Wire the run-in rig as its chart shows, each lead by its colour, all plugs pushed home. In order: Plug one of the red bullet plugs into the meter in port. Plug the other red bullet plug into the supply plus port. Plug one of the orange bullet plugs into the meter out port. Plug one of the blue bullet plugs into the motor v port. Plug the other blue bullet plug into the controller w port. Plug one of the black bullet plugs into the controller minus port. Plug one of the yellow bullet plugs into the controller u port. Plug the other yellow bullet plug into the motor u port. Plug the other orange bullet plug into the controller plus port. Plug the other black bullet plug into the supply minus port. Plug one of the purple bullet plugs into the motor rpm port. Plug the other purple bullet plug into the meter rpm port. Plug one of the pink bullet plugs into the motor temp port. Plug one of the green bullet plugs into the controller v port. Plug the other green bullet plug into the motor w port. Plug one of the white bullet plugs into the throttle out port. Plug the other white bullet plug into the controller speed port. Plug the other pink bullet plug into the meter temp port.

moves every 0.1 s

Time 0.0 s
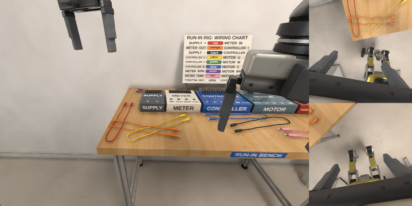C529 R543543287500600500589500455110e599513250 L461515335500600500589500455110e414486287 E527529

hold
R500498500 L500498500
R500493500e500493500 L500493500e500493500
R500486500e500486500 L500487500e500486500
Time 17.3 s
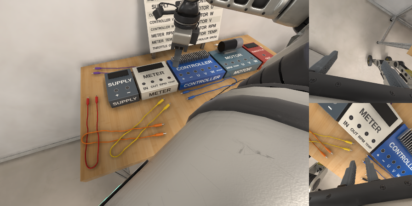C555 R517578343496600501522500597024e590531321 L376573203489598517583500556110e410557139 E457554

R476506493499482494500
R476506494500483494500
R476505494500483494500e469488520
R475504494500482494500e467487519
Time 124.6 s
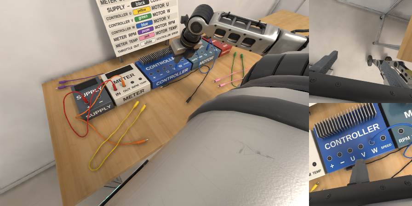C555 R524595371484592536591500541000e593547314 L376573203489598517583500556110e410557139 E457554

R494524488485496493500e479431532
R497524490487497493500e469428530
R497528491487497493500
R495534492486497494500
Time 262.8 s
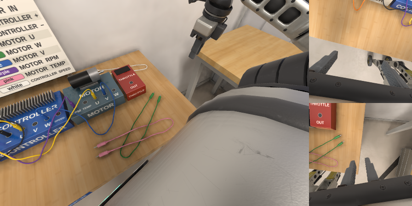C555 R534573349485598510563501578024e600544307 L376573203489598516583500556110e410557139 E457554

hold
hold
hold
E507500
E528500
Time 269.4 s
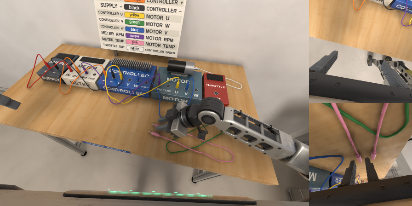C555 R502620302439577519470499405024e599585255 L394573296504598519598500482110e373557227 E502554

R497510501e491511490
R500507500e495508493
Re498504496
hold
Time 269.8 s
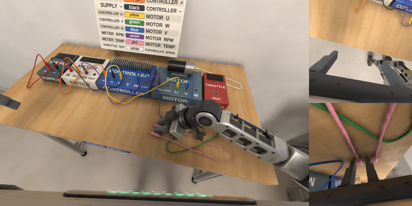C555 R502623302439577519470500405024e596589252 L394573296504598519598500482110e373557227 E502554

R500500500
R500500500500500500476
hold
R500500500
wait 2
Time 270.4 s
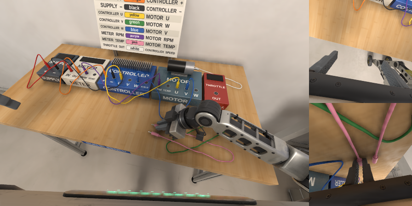C555 R502623302439577519470500405011e596589252 L394573296504598519598500482110e373557227 E502554

hold
R500491500500499499500e496502501
R500480500499497498500e492503504
R501469501498495495500e491498517
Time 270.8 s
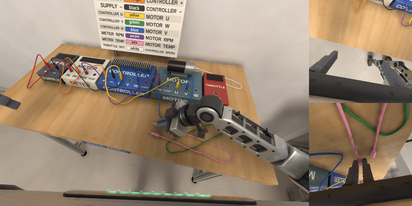C555 R502617302440578516473499404011e594590253 L394573296504598519598500482110e373557227 E502554

R502465503498492491500
R502472505498489488500
R503482506498488487500
R503488507498488487500
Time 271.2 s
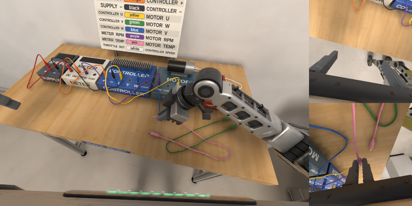C555 R504607304453588506488500401011e589585267 L394573296504598519598500482110e373557227 E502554

R504489508498488486500
R504490509499487486500
R504490509500487486500e486477530
R504490509501488486500e487476528
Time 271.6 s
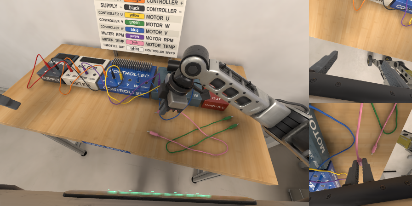C555 R505602308472596498507500400011e583577280 L394573296504598519598500482110e373557227 E502554

R505489510502488486500
R505490510502488486500
R504490511503488486500e486476521
R504490512503487487500e489470521
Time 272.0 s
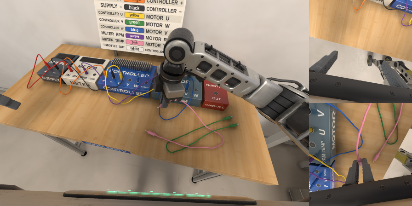C555 R507598312490599498522500402011e577568290 L394573296504598519598500482110e373557227 E502554

R504490512504487487500e490468519
R504491512505488487500e490468517
R504491513506488487500e489469515
R505491514506488487500e489468513
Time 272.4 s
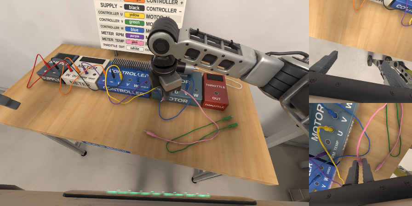C555 R509594318512599506542500409011e572554297 L394573296504598519598500482110e373557227 E502554

R504492514506488488500e490470510
R504492515507488488500e490472508
R503492515507488488500e489471507
R503492516508487489500e489470506
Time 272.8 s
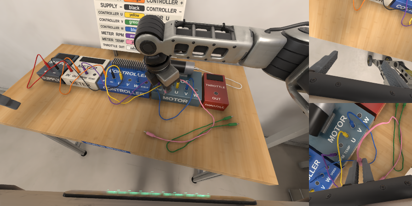C555 R511590325527594519558500418011e567541301 L394573296504598519598500482110e373557227 E502554

R502492516509487490500e489473504
R503492516509488490500e491474503
R502492516510488490500e491472501
R502492516510488490500
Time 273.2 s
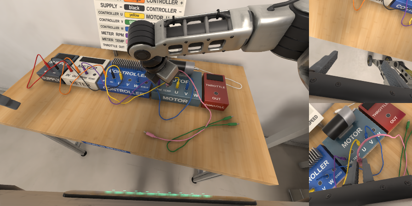C555 R512587331535587535570500429011e563529303 L394573296504598519598500482110e373557227 E502554

R502491517510487491500
R503492521511488491500
R504495525511488492500
R504504526511489493500
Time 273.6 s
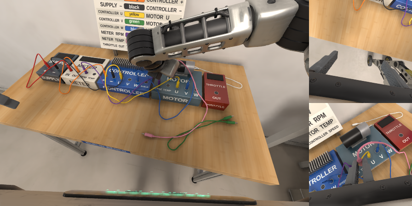C555 R513584341537573557583500445011e562525302 L394573296504598519598500482110e373557227 E502554

R504516523510490494500
R502529514507492496500e497511501
R500536505504495498500e495521502
R499532501503497499500e496524501 Le501498499
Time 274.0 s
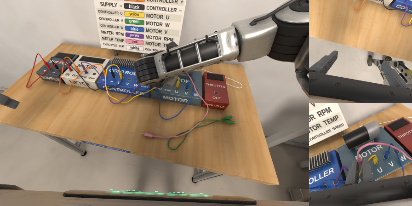C555 R514594346536566566588500453011e561530303 L394572296504598519598500482110e373557227 E502554

R500524500502498499500
R500513500
hold
hold
hold
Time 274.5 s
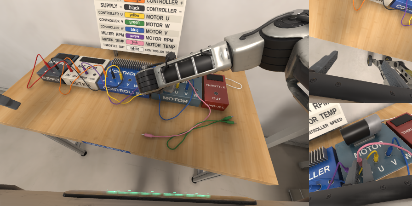C555 R514601346535564568589500454011e560535303 L394573296504598519598500482110e373557227 E502554

R501501500
R502503500
R502505500
R501506500
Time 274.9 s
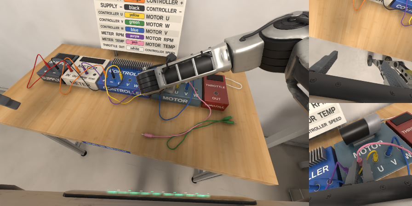C555 R515603346535564568589500454011e560536303 L394573296504598519598500482110e373557227 E502554

R501506500
R500506500
R500506500
R500506500
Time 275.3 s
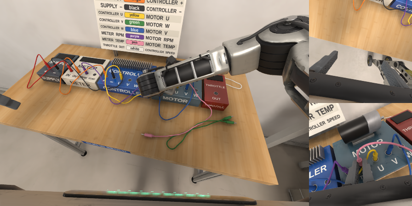C555 R515605347535564568589500454011e560538303 L394573296504598519598500482110e373557227 E502554

R500507500
R500508500
R500509500
R500510500
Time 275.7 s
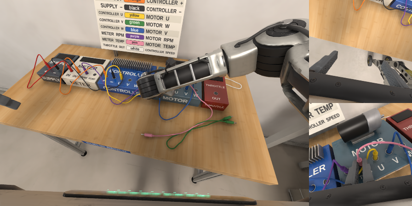C555 R515606347535563569589500454011e559539303 L394573296504598519598500482110e373557228 E502554

R500512500
R500511500
R500512499
R500515499
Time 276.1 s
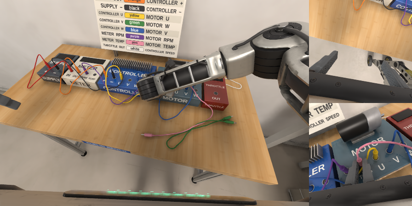C555 R515607347536562570589500454011e559540303 L394573296504598520598500482110e373558228 E502554

R500501501499500500500
R500501500497499501500
hold
hold
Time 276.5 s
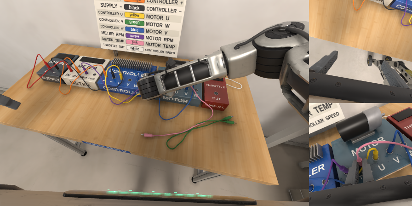C555 R515607347535563569589500454011e559540303 L394573296504598519598500482110e373557227 E502554

hold
hold
R500501499499500500514
hold
R499499499
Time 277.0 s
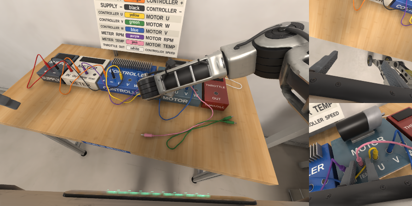C555 R515607346535564569589500455025e559540303 L394573296504598519598500482110e373557227 E502554

R497493495
R495485489499500501500
R495477483498497502500
R497473480496494502500e514479500
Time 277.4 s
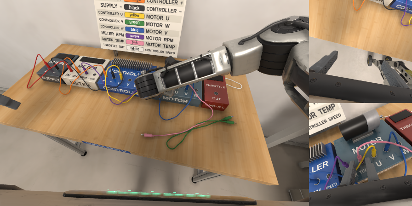C555 R513602342533565568590500456025e561537303 L394573296504598519598500482110e373557227 E502554

R503478483492490503500
R508486489490487504500
R512491492489486504500
R512491492488485503500
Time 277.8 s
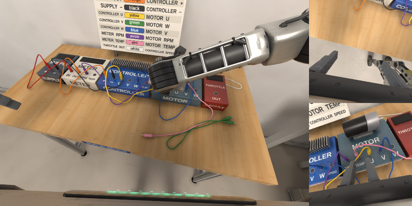C555 R515595336520574564595500470025e574529300 L394574296504598519598500482110e373558227 E502554

R512492492488485503500
R512493492488485502500
R513494491488485501500
R514495490488486501500
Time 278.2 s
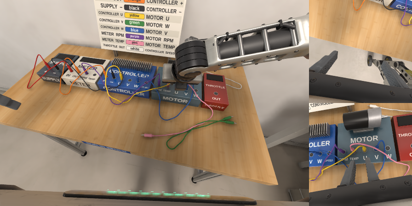C555 R521591332502586551600500495025e588525294 L394574296504598519598500482110e373558227 E502554

R514497490488486500500
R514499490488485499500e521492486
R515501490488485499500
R516502490488485498500
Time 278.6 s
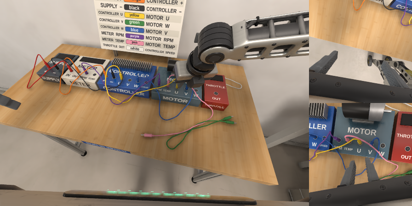C555 R527591328493594534599501516025e598522288 L394573296504598519598500482110e373557227 E502554

R517504490489485497500
R517505490489485496500
R517507489489485496500
R517508489489485495500
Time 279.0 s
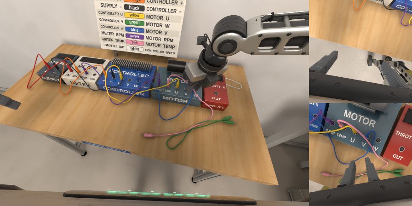C555 R533592324492598519594501535025e602523285 L394573296504598519598500482110e373557227 E502554

R519509489489486494500
R519508489489486494500
R519508489490485494500
R519508489490485493500
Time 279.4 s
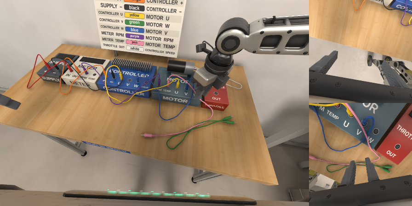C555 R541595319497600502584501554025e604524284 L394573296504598519598500482110e373557227 E502554

R519508489491485492500
R519508490491485492500e496497503
R519508491492485492500
R519507491492485491500
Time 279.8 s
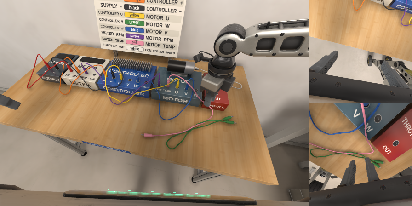C555 R550599314511599488568501574025e603524285 L394573296504598519598500482110e373557227 E502554

R519508491493486491500
R517509493494486491500
R516511494494486490500
R515511494494487490500
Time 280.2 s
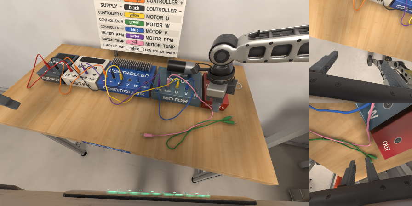C555 R557603311525595483553501585025e600525287 L394573296504598519598500482110e373557227 E502554

R514512495495487491500
R512512495496487491500
R511513496497487491500
R510513497497488491500
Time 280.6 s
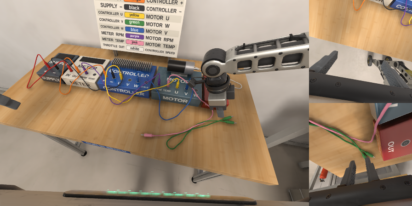C555 R563609309544588483533502594025e597527290 L394573296504598519598500482110e373557227 E502554

R510513498498488491500
R509513498498488491500
R507511498499491492500
R505507499500494494500
